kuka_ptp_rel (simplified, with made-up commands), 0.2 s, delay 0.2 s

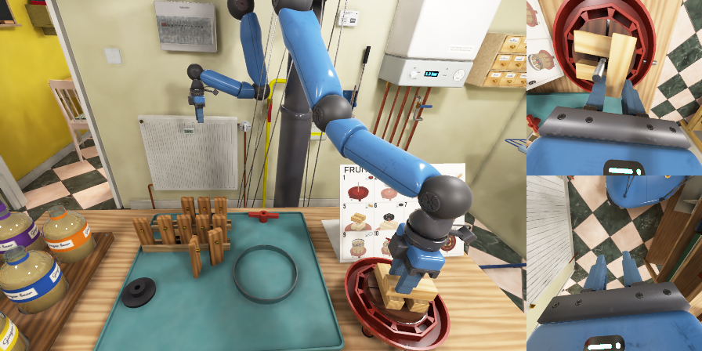R joints 14 -22 133 0 -111 -14, 284 -267 184, 0 0 -100, 0 100 0, 30. L joints 90 40 49 -1 -89 -121, 80 796 157, -1 1 -100, 51 86 0, 31. Torso joints 813. Base. Camera 507 968 617, -37 -76 -53, -91 41 5

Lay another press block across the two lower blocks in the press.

R: PTP_REL {A1 -0.07, A2 0.03, A3 -0.02, A4 -0.02, A5 -0.02, A6 0.07}
L: PTP_REL {A1 -0.04, A2 0.19, A3 -0.33, A4 -0.01, A5 0.13, A6 0.05}
L: GRIP(45.7)
